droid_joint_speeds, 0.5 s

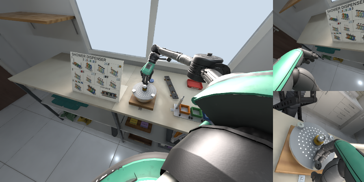R joints 72 53 -76 50 115 -97 -114, 480 -398 110, 0 -2 -100, -34 94 -2, 27, tips 13 25 124, 25 67 125, 7 69 125, -10 42 57, -22 41 52. L joints 89 66 -52 132 79 -100 60, 381 196 391, 0 0 -100, -100 0 0, 96, tips 15 12 123, 21 -106 124, 4 -106 125, -13 -107 122, -28 -104 102. Torso joints 357. Base. Head -32 45. Camera 82 -43 556, 58 -37 -72, -53 -85 2

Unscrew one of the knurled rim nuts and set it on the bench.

[-0.27, 0.77, -0.01, 1.15, -0.08, 1.49, 1.94, 0.66, 0.001, 0.000, 0.002, -0.001, -0.002, 0.000, 0.000, -0.002, 0.001, 0.000, -0.003, 0.010, 0.001, -0.003, 0.009, 0.00, 0.00, 0.00, 0.00, 0.00, 0.00, 0.00, 0.00, 0.000, 0.000, 0.000, 0.000, 0.000, 0.000, 0.000, 0.000, 0.000, 0.000, 0.000, 0.000, 0.000, 0.000, 0.000, 0.001, 0.000, 0.000, 0.000, 0.00, 0.00]
